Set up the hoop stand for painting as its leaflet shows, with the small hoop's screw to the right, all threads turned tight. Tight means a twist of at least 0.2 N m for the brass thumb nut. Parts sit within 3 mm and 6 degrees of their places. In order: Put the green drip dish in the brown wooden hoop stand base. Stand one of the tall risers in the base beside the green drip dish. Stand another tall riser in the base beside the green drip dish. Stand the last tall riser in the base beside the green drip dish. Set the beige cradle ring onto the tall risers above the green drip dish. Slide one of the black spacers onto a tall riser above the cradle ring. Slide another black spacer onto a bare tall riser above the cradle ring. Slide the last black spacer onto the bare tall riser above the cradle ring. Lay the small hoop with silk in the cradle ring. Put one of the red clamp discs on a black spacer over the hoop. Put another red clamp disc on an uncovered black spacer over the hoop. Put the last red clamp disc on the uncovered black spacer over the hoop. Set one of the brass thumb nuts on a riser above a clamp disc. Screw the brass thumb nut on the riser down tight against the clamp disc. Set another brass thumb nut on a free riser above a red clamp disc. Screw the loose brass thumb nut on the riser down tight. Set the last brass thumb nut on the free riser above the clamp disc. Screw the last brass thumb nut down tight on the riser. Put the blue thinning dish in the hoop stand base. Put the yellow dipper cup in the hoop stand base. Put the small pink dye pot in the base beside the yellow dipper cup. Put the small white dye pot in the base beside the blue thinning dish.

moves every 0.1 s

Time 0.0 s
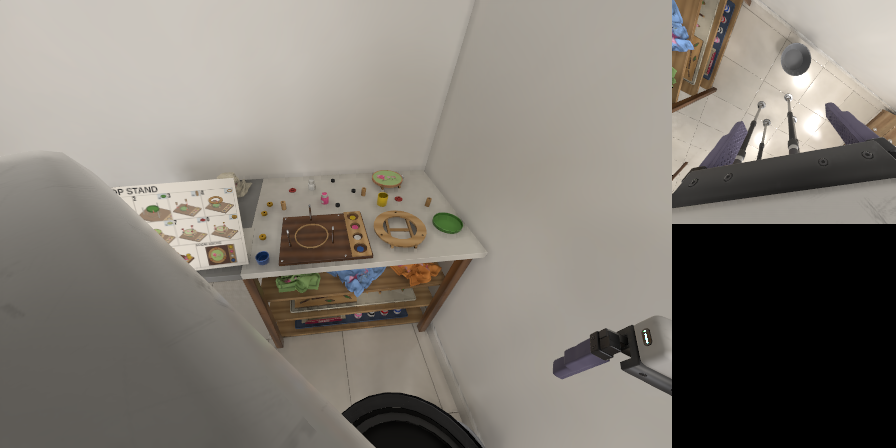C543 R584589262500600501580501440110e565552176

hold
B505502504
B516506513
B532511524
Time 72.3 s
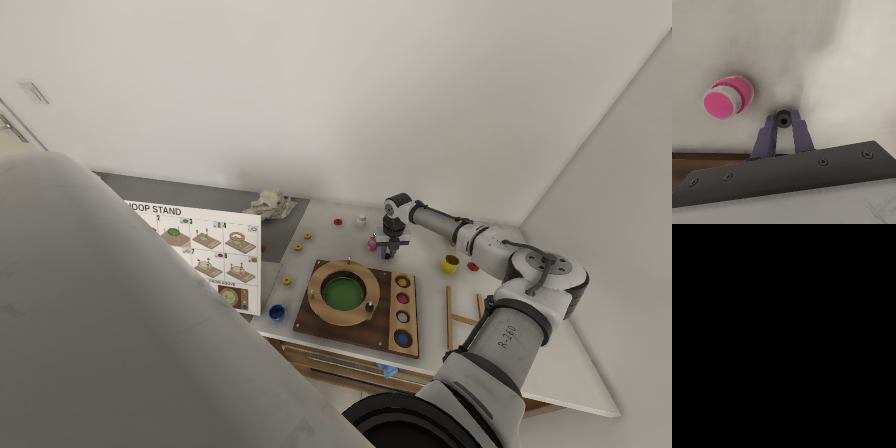C543 R543664378500600500600500506021e581582299

R498478499500499500500
R494470496500496500500
R488467491500494500500e502481496
R480467485499493500500e502477494
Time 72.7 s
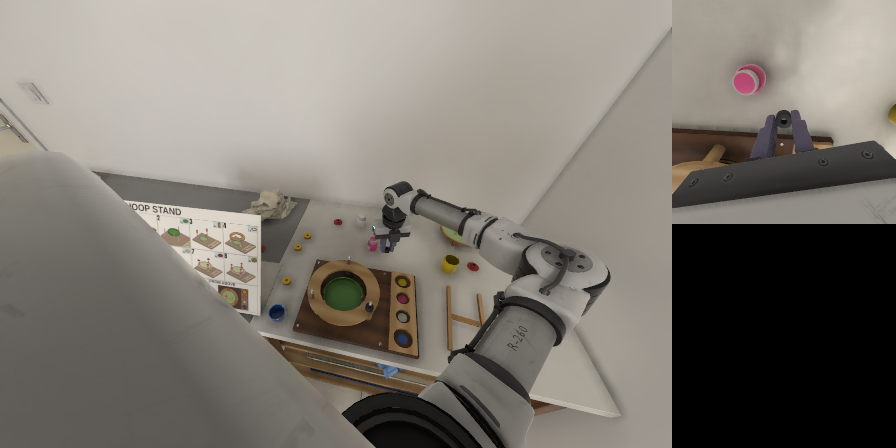C543 R540652376500600500599500512021e582577297

R473470479499492501500e502479494
R466473474499492501500e501482495
R462477471500491500500e501484495
R459481469500491500500e499485497
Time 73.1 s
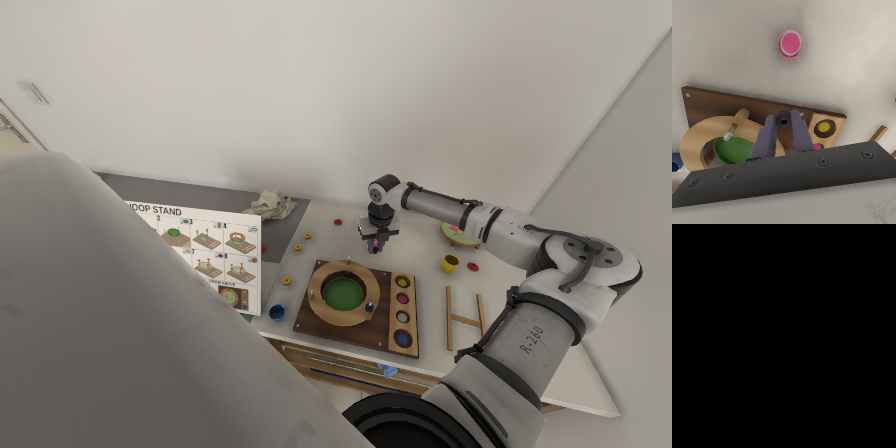C543 R527642365500600500597500524021e582569295

R458484469500491500500e497487500
R457487468499491501500e495490503
R456488468499491501500e493491506
R456489467499491500500e492491508
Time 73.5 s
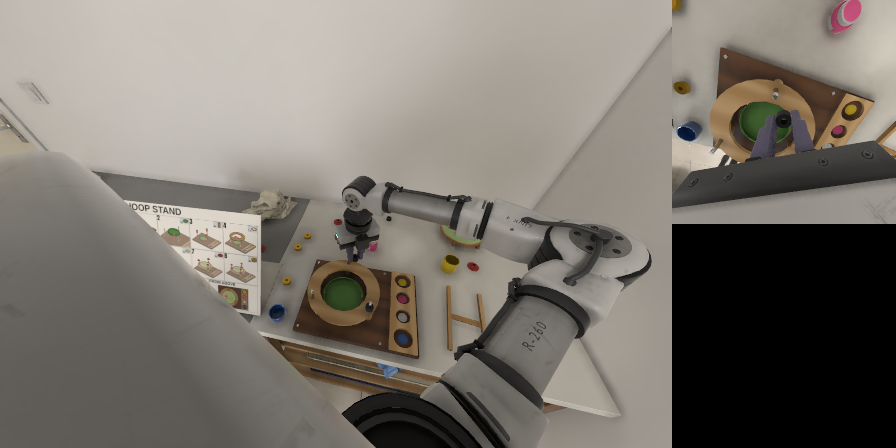C543 R510636352500600500593500536021e581564296

R457490467500491500500e488490511
R457491467500491500500
R457492467500491501500
R457494468499491501500e481495518
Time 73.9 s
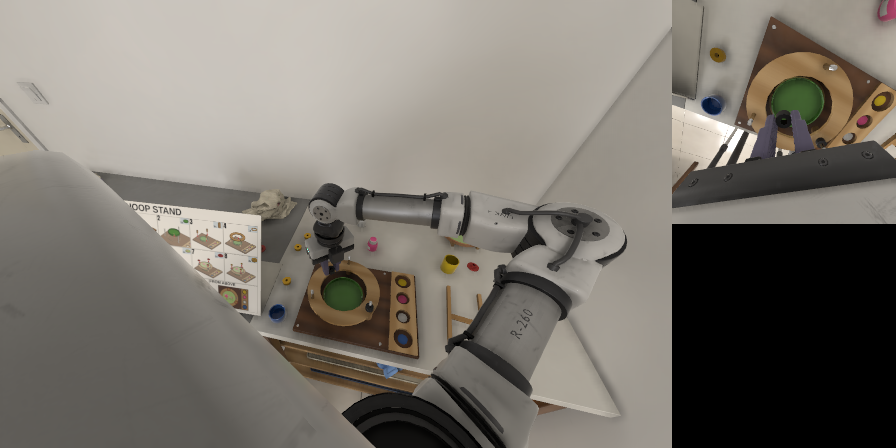C543 R493633338500600501588500547021e576561301

R462500471499492500500
R470508478500493500500
R481514486500495500500
R491515494
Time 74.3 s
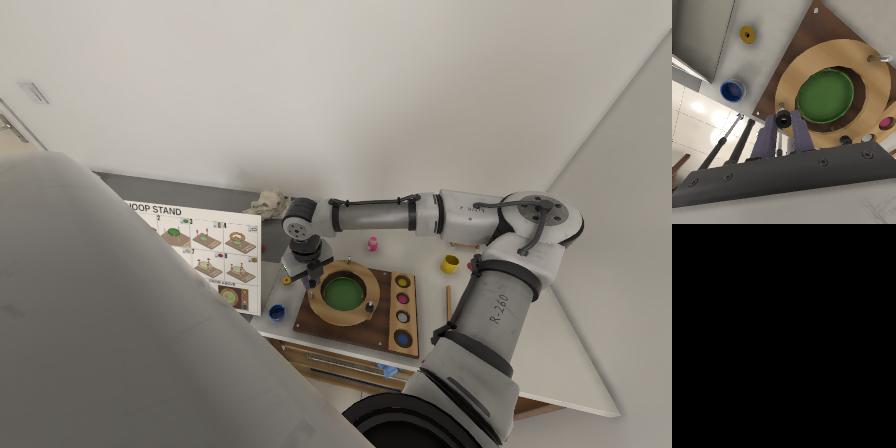C543 R482636330500600500584500555021e569561307

R498511499
R500506500
hold
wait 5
R500500499
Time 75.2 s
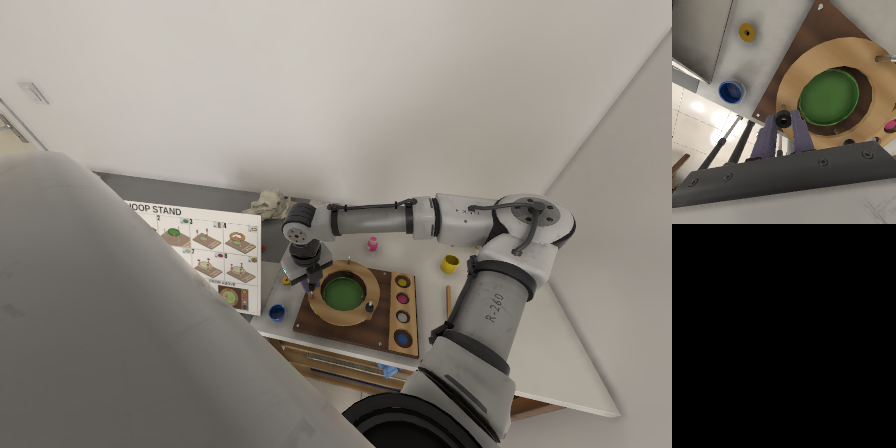C543 R482638330500600500584500555021e568562308

R501501498
R501503498
R501505499
R500505500
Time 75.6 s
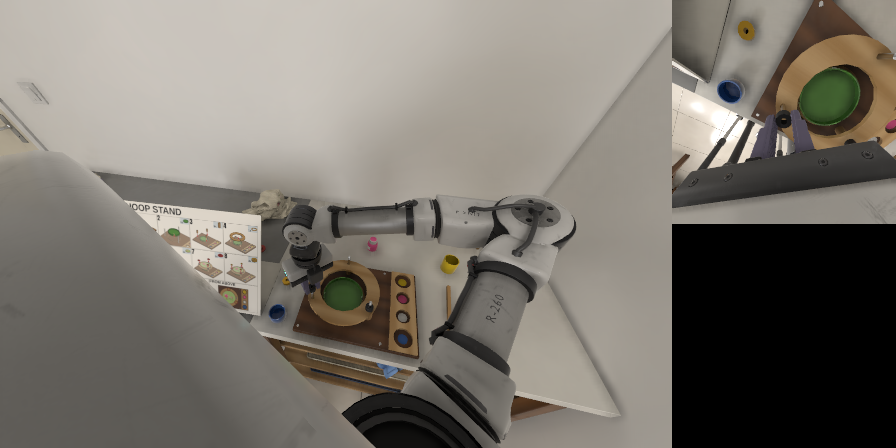C543 R482639329500600500584500555021e569563308

R500505500
R500505500
R500506500
R500505500
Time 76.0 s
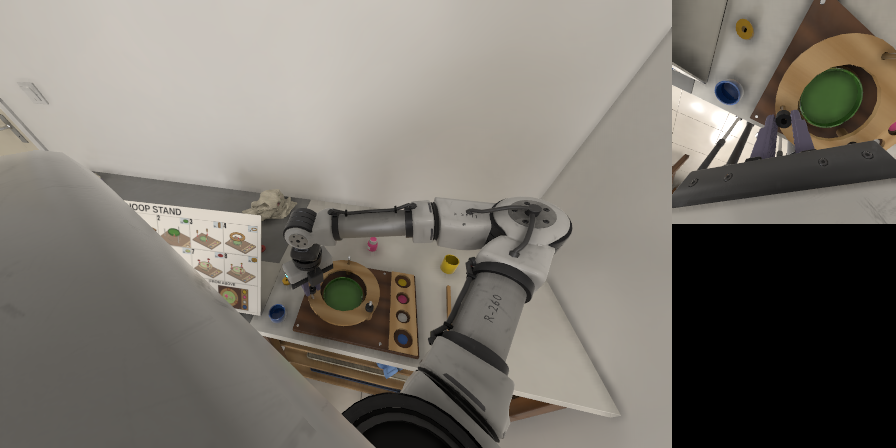C543 R482641329500600500584500555021e569564309

hold
hold
hold
R500506500e499500501
R500512500e499502502
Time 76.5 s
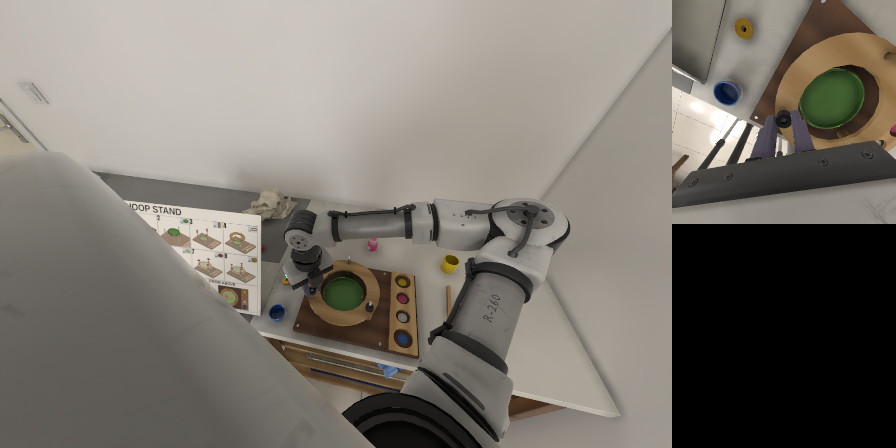C543 R482643329500600500584500555021e568565309

R500515500
R500516500
R500513500
R500508500500500500515
